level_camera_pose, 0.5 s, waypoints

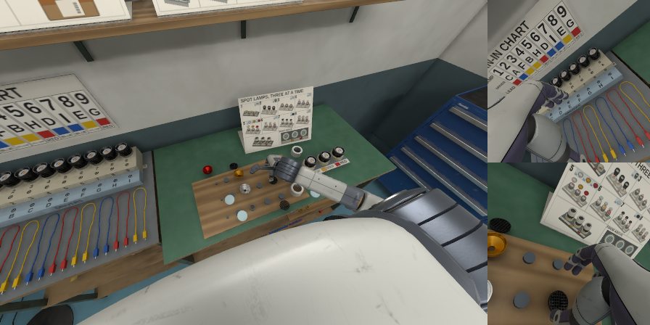R 118 639 393, -5 100 2, 0 -2 100, 62, tips 15 9 124, 24 85 126, 6 86 125, -10 40 66, -21 39 60. L -571 345 89, 0 100 0, 37 0 -93, 96, tips 15 12 123, 21 -106 124, 4 -106 125, -13 -107 122, -28 -104 102. Base. Head -22 55. Camera 746, 0 82 57, 100 0 0
R529660348495600502500498600062t500500500i500500500m500500500r500500500l500500500 L357586272500600500537500407096t500500500i500500500m500500500r500500500l500500500 B500500500 E500500

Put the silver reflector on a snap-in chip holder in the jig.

R502666337500600500481500598062
